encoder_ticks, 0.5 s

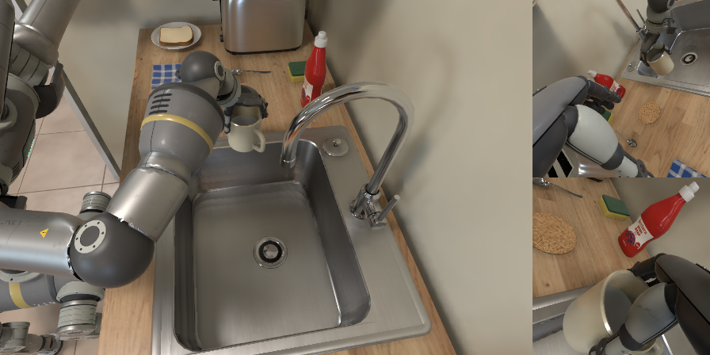R joints 140 27 -88 96 -97 67 -143, 718 27 1028, -1 0 -100, 80 59 -1, 75, tips 12 -6 104, 18 82 105, 4 82 106, -11 78 102, -23 79 90. L joints 158 65 -54 102 113 -113 22, 501 293 1273, 0 0 -100, -87 50 0, 81, tips 13 10 103, 18 -89 104, 3 -89 105, -11 -90 102, -24 -88 86. Torso joints 111. Camera 673 -507 1541, 12 58 -81, 99 -16 3
3639,2351,1050,3142,942,2811,423,75,12,-6,104,18,82,105,4,82,106,-11,78,102,-23,79,90,3849,2788,1438,3205,3337,759,2298,81,13,10,103,18,-89,104,3,-89,105,-11,-90,102,-24,-88,86,111

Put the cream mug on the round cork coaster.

3635,2147,1052,2973,941,2792,403,60,11,21,106,17,68,107,4,72,106,-10,71,102,-23,79,90,3849,2789,1438,3206,3339,759,2299,81,13,10,103,18,-89,104,3,-89,105,-11,-90,102,-24,-88,86,111
